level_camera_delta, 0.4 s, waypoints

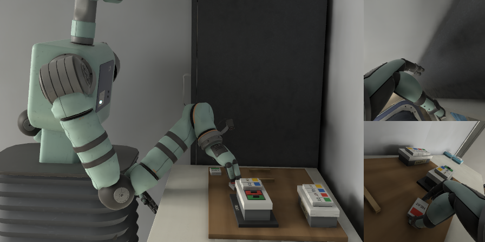R 140 418 1263, 35 94 4, 24 -4 -97, 29, tips 15 9 104, 12 62 105, 6 38 52. L -103 628 1660, 59 51 -62, -34 -54 -77, 81, tips 13 10 103, 18 -89 104, 3 -89 105. Base. Camera 1301, 0 20 98, 100 0 0

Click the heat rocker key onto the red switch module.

R500498501500500500508t499493500i500508500m500499502 L500500500500500500500 B500500500
